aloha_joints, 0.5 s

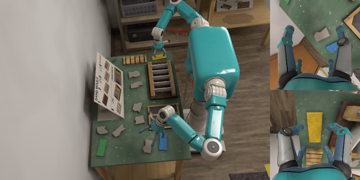R joints 48 80 -59 132 79 -81 9, 326 -325 44, -1 0 -100, 59 80 -1, 81, tips 0 -47 123, 47 0 123, 0 47 123, -47 0 123. L joints 20 85 -13 133 -116 87 -41, 398 425 145, 43 18 -89, 4 -98 -18, 126, tips 0 73 123, 73 0 123, 0 -73 123, -73 0 123. Torso joints 446. Base. Camera 348 1031 1509, 9 -56 -82, -99 -1 -11
[0.342, 1.479, -0.230, 2.317, -2.033, 1.525, -0.712, 1.00, 0.000, 0.073, 0.123, 0.073, 0.000, 0.123, 0.000, -0.073, 0.123, -0.073, 0.000, 0.123, 0.833, 1.389, -1.023, 2.297, 1.371, -1.413, 0.161, 0.64, 0.000, -0.047, 0.123, 0.047, 0.000, 0.123, 0.000, 0.047, 0.123, -0.047, 0.000, 0.123, 0.446, 0.000, 0.000, 0.000]

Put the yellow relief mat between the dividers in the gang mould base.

[0.342, 1.479, -0.230, 2.318, -2.033, 1.526, -0.711, 1.00, 0.000, 0.073, 0.123, 0.073, 0.000, 0.123, 0.000, -0.073, 0.123, -0.073, 0.000, 0.123, 0.816, 1.376, -1.036, 2.288, 1.340, -1.400, 0.163, 0.64, 0.000, -0.047, 0.123, 0.047, 0.000, 0.123, 0.000, 0.048, 0.123, -0.048, 0.000, 0.123, 0.446, 0.000, 0.000, 0.000]
